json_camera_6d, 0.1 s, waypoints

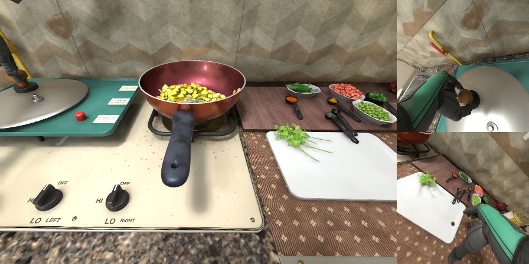R 451 40 261, 0 76 65, 0 -65 76, 96, tips 15 -12 123, 21 106 124, 4 106 125, -13 107 122, -28 104 102. L -488 -154 443, -1 76 65, 64 50 -58, 21, tips 17 -22 124, 14 -73 125, 7 -44 71, -10 -40 65, -21 -40 58. Base. Head 0 24. Camera 305, 0 -76 -65
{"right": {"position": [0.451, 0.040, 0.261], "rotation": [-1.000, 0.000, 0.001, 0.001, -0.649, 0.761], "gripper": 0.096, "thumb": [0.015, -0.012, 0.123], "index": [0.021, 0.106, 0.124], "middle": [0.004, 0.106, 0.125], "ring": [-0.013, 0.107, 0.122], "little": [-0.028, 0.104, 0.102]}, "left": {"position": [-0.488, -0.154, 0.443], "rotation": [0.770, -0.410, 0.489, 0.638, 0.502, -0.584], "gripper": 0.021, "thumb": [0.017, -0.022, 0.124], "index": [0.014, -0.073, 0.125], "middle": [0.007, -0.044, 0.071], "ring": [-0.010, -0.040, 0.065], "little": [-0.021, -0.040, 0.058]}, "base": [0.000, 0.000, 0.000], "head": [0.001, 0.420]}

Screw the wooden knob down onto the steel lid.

{"right": {"position": [0.451, 0.041, 0.262], "rotation": [-1.000, 0.000, 0.000, 0.000, -0.648, 0.762], "gripper": 0.096, "thumb": [0.015, -0.012, 0.123], "index": [0.021, 0.106, 0.124], "middle": [0.004, 0.106, 0.125], "ring": [-0.013, 0.107, 0.122], "little": [-0.028, 0.104, 0.102]}, "left": {"position": [-0.488, -0.154, 0.442], "rotation": [0.769, -0.408, 0.491, 0.639, 0.502, -0.583], "gripper": 0.006, "thumb": [0.015, -0.031, 0.122], "index": [0.015, -0.065, 0.124], "middle": [0.007, -0.044, 0.071], "ring": [-0.010, -0.040, 0.064], "little": [-0.021, -0.040, 0.058]}, "base": [0.000, -0.001, 0.000], "head": [0.000, 0.420]}
